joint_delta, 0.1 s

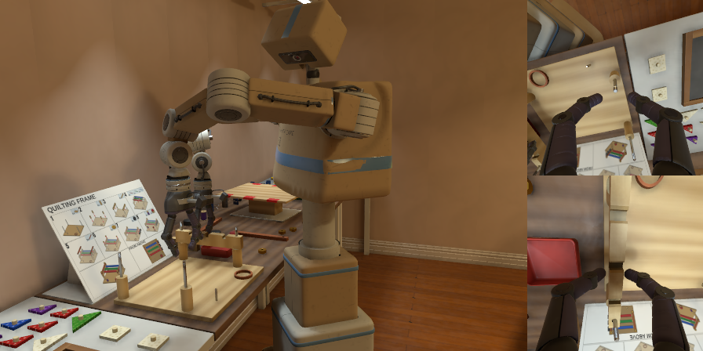R joints 92 27 -115 114 -62 -9 121, 331 -181 112, 3 10 -99, 61 79 10, 27, tips 0 -22 145, 0 22 146. L joints 103 5 -116 82 -70 16 27, 419 131 181, -1 4 -100, 76 65 1, 37, tips 0 27 146, 0 -27 146. Torso joints 586. Base. Camera 480 1178 548, -25 -95 -18, -97 26 -3

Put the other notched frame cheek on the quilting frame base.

R500500500500500500500502t500499501i500502501 L500500500500500500500501t500499500i500500500 B500500500
